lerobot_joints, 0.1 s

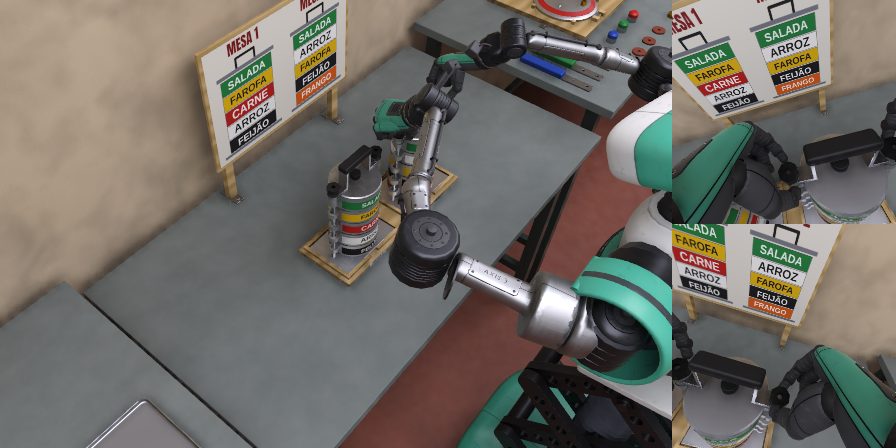R joints 90 55 -69 99 68 -67 60, 616 -188 238, 6 35 -94, 99 -16 0, 10, tips 15 29 124, 15 63 125, 7 45 62, -10 43 56, -22 42 51. L joints 108 22 -92 86 65 -66 87, 619 -44 237, 6 -34 -94, -99 -16 0, 20, tips 15 -22 124, 15 -71 126, 7 -43 74, -10 -40 66, -21 -39 59. Torso joints 219. Base. Camera 36 869 1201, 41 -50 -76, -77 -64 0
{"right_j1.pos": 90.0, "right_j2.pos": 54.9, "right_j3.pos": -69.2, "right_j4.pos": 98.5, "right_j5.pos": 68.0, "right_j6.pos": -66.8, "right_j7.pos": 60.0, "right_grip.pos": 10, "right_thumb_x.pos": 15.2, "right_thumb_y.pos": 29.4, "right_thumb_z.pos": 123.7, "right_index_x.pos": 15.2, "right_index_y.pos": 63.4, "right_index_z.pos": 124.9, "right_middle_x.pos": 6.6, "right_middle_y.pos": 44.8, "right_middle_z.pos": 62.2, "right_ring_x.pos": -10.1, "right_ring_y.pos": 43.2, "right_ring_z.pos": 55.6, "right_little_x.pos": -22.0, "right_little_y.pos": 42.2, "right_little_z.pos": 51.1, "left_j1.pos": 107.9, "left_j2.pos": 21.7, "left_j3.pos": -91.9, "left_j4.pos": 85.7, "left_j5.pos": 65.2, "left_j6.pos": -65.8, "left_j7.pos": 86.8, "left_grip.pos": 21, "left_thumb_x.pos": 15.4, "left_thumb_y.pos": -22.0, "left_thumb_z.pos": 124.3, "left_index_x.pos": 15.1, "left_index_y.pos": -71.5, "left_index_z.pos": 125.5, "left_middle_x.pos": 6.6, "left_middle_y.pos": -43.2, "left_middle_z.pos": 73.7, "left_ring_x.pos": -9.7, "left_ring_y.pos": -40.0, "left_ring_z.pos": 65.8, "left_little_x.pos": -21.5, "left_little_y.pos": -39.3, "left_little_z.pos": 59.4, "t1.pos": 219.4, "forward.pos": 0.0, "left.pos": 0.0, "turn_left.pos": 0.0}

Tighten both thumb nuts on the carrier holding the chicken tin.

{"right_j1.pos": 90.3, "right_j2.pos": 54.6, "right_j3.pos": -69.3, "right_j4.pos": 98.4, "right_j5.pos": 67.6, "right_j6.pos": -67.3, "right_j7.pos": 60.9, "right_grip.pos": 0, "right_thumb_x.pos": 29.9, "right_thumb_y.pos": 69.4, "right_thumb_z.pos": 103.0, "right_index_x.pos": 23.2, "right_index_y.pos": 28.5, "right_index_z.pos": 106.9, "right_middle_x.pos": 6.6, "right_middle_y.pos": 44.9, "right_middle_z.pos": 62.2, "right_ring_x.pos": -10.4, "right_ring_y.pos": 42.6, "right_ring_z.pos": 55.6, "right_little_x.pos": -21.6, "right_little_y.pos": 42.2, "right_little_z.pos": 51.3, "left_j1.pos": 109.7, "left_j2.pos": 18.4, "left_j3.pos": -93.7, "left_j4.pos": 85.2, "left_j5.pos": 62.4, "left_j6.pos": -72.7, "left_j7.pos": 99.5, "left_grip.pos": 21, "left_thumb_x.pos": 15.9, "left_thumb_y.pos": -21.4, "left_thumb_z.pos": 124.0, "left_index_x.pos": 15.0, "left_index_y.pos": -72.0, "left_index_z.pos": 125.5, "left_middle_x.pos": 6.5, "left_middle_y.pos": -43.3, "left_middle_z.pos": 73.9, "left_ring_x.pos": -9.8, "left_ring_y.pos": -40.2, "left_ring_z.pos": 65.4, "left_little_x.pos": -20.9, "left_little_y.pos": -39.3, "left_little_z.pos": 58.7, "t1.pos": 218.9, "forward.pos": 0.0, "left.pos": 0.0, "turn_left.pos": 0.0}
